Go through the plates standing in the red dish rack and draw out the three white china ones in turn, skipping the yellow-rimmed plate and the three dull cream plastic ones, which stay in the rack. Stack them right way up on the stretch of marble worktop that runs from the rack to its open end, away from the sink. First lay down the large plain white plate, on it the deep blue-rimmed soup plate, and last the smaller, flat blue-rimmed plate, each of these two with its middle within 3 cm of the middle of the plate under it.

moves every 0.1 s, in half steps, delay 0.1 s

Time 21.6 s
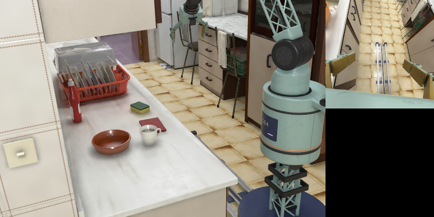C524 R533644822493584554598495520176e591484718

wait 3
R500498500e507508493
Re512514488
Re512518486
Re515518484
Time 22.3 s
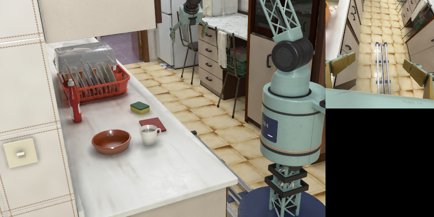C524 R533644822493584554598495520176e592486717

Re515520484
Re517524482
Re517528480
Re519530479
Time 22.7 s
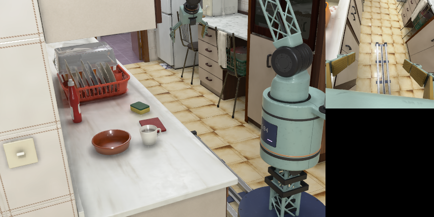C524 R533644822493584554598495520176e595490713

Re519530479
Re517530480
Re517530482
Re515530482
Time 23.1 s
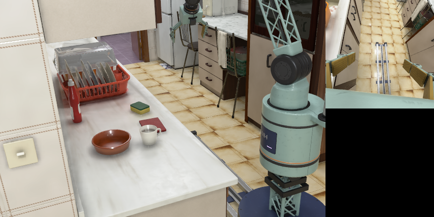C524 R533644822493584554598495520176e599497709

Re515532482
Re515530484
R500500502e512526486
Re510522489
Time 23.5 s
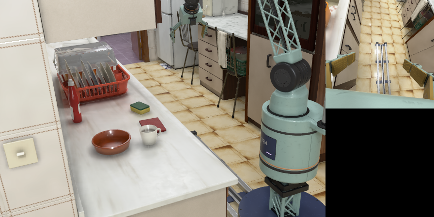C524 R533644822493584554598495520176e602503705

Re507518491
Re505514493
hold
R500502500
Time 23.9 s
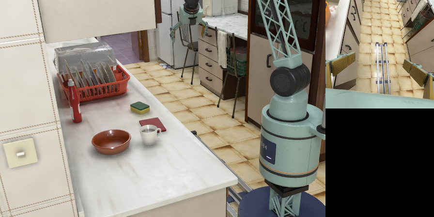C524 R533644822493584554598495520176e604507703

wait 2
R500500500
hold
R500500500500500500489
R486502488502498500500
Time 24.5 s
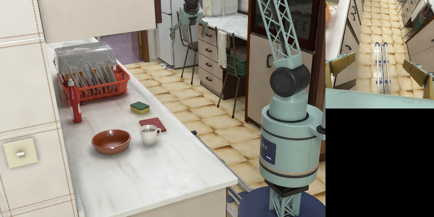C524 R533644822493584554598495520176e604507703

R466506473504498501478
R444508453506496501500
R430510441508494501481
R421510432510492503500
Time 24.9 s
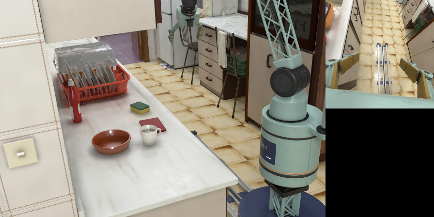C524 R526645817492583556597495522154e602507701

R417512431508490503486
R419512431508490503500
R417512431507492505486
R417512431507492505500
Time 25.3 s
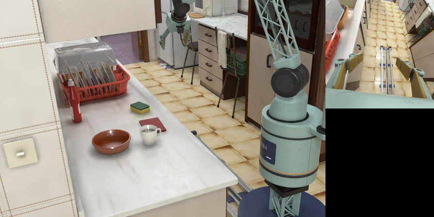C524 R509647802487578561596495527131e595508695

R417512433508490503487
R419512433508490503500
R419512433507490505487
R419512431507490505500
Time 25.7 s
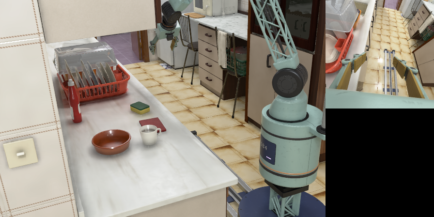C524 R491649787482574565595494532109e585510690

R419510431508490503487
R419510431508490503500
R417512433507490505487
R419510433507490505500
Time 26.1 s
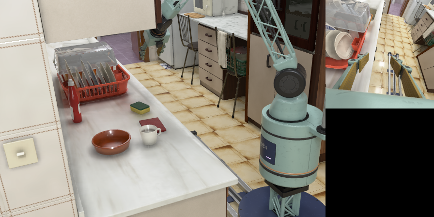C524 R474651772477569569593494537087e575514685

R417512433508490503486
R417512433508490503500
R417512433509490505486
R419510431509492505500
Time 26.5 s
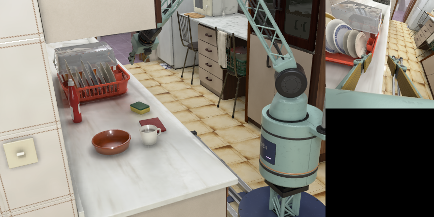C524 R456654757472564571590493542064e563518678

R417510431509490505487
R419510431508490503500
R419510433509490505487
R417512433509490505500
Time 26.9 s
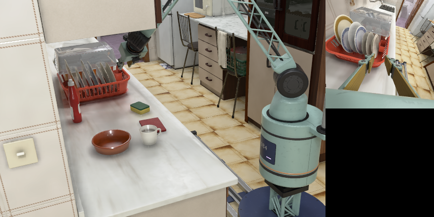C524 R438656742467559574588492546042e552525671

R421510435509490505487
R432508443508490503500
R443508451508492503500
R460504468505494505500
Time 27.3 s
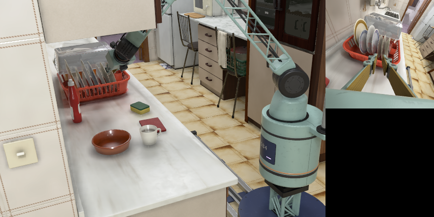C524 R422658728462554575586491550020e541533663

R475504480
R491500495
R496500497
hold
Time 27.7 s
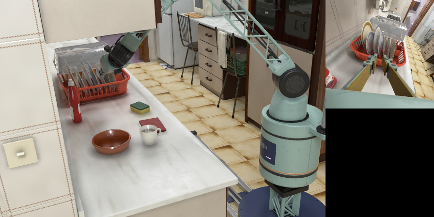C524 R416659723459551576585491552020e537536660

R500500500500498500500
R500500502
R486498510498500500500
R464498523496500497500
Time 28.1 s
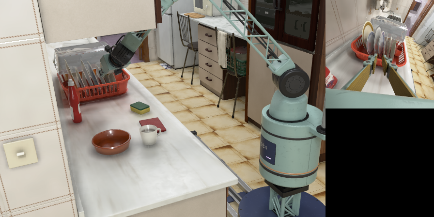C524 R416659723459551575585491553020e537536660

R441500540493500495500
R424498551491500495500
R417496556489498494500
R419496557490498497500
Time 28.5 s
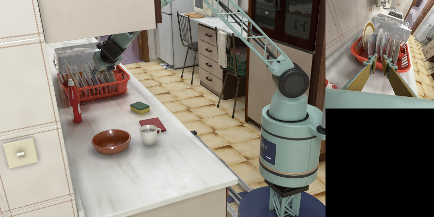C524 R404658731462556573585490552020e531541665

R437496555494498499500
R456500548
R476498537
R489498523501496504500
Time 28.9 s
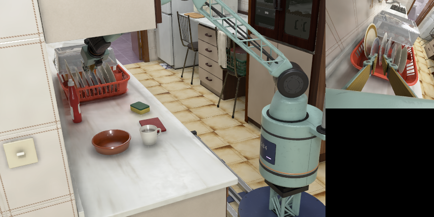C524 R390658742465562570585490552020e523549673

R497498510
hold
hold
hold
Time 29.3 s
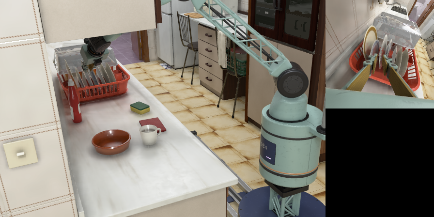C524 R389658745463561570584491553020e523549674

R494508511
R489518523
R484526528
R484524526
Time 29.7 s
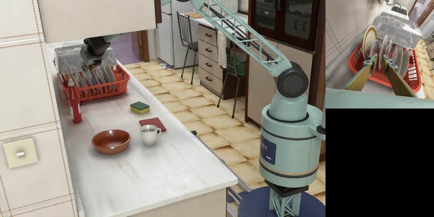C524 R388660747463561570584491553020e522551676

R486522526
R488520526
R489516519
R492510511
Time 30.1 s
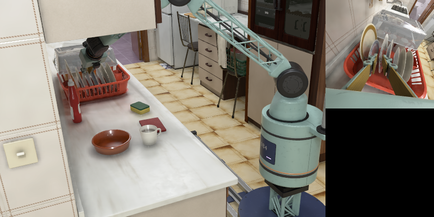C524 R385665753463561570584491553020e518556679

hold
R502500502
hold
R500500500500500502480
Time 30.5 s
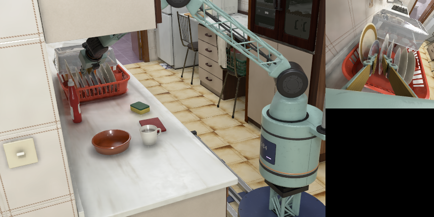C524 R384666755462561570584491553020e517557680

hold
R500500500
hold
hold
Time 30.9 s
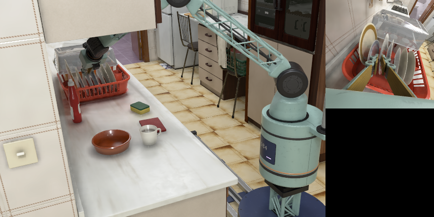C524 R384666755462561570584492553005e517557680

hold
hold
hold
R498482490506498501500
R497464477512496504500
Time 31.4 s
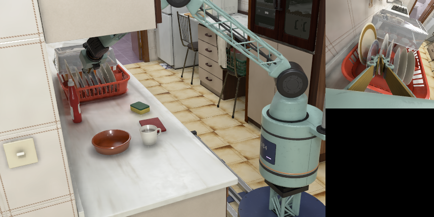C524 R384666755462561570584491553002e517557680

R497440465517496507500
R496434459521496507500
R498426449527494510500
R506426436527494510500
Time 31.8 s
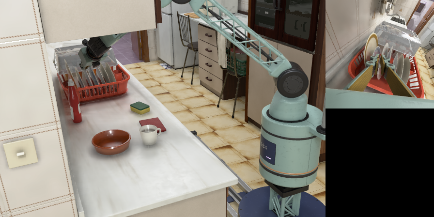C524 R383654747457550575583489555007e520552675

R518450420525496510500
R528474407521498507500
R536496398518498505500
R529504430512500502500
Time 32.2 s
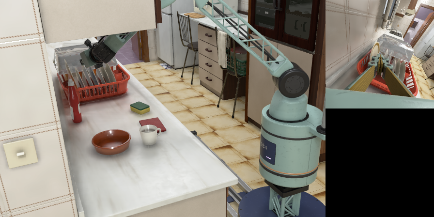C524 R388644730450534580581485557000e525547663

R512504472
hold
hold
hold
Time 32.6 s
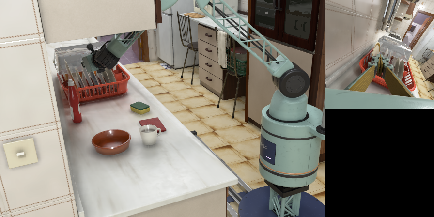C524 R391645724450531581581484556000e526546658

R501520518496500499515
R503542537494502499500
R504564557490502497500
R505574561489502494500
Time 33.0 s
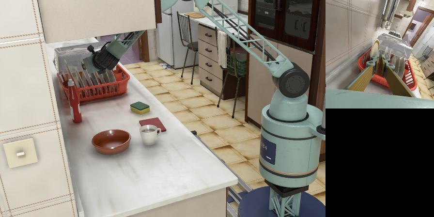C524 R391651729451534581582485556013e524547660

R507568560488502496500
R503556545490502497500
R504536529492502497500
R502520516
